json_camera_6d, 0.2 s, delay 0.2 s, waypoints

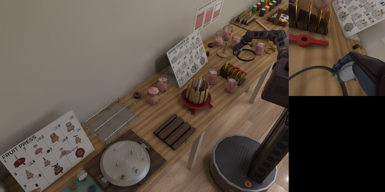R 782 -344 2053, 22 66 72, -98 15 16, 0, tips 13 34 103, 20 43 105, 5 43 105, -8 33 49, -18 34 44. Base. Camera 1331, 0 -68 -74
{"arm": {"position": [0.782, -0.344, 2.053], "rotation": [-0.001, 0.740, -0.673, -0.975, 0.148, 0.163], "gripper": 0.000, "thumb": [0.013, 0.034, 0.103], "index": [0.020, 0.043, 0.105], "middle": [0.005, 0.043, 0.105], "ring": [-0.008, 0.033, 0.049], "little": [-0.018, 0.034, 0.044]}, "base": [0.000, 0.000, 0.000]}

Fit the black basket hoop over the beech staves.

{"arm": {"position": [0.782, -0.346, 2.051], "rotation": [-0.002, 0.740, -0.672, -0.974, 0.152, 0.169], "gripper": 0.000, "thumb": [0.023, 0.079, 0.062], "index": [0.012, 0.016, 0.087], "middle": [0.002, 0.017, 0.084], "ring": [-0.009, 0.033, 0.050], "little": [-0.018, 0.034, 0.044]}, "base": [0.000, 0.000, 0.000]}
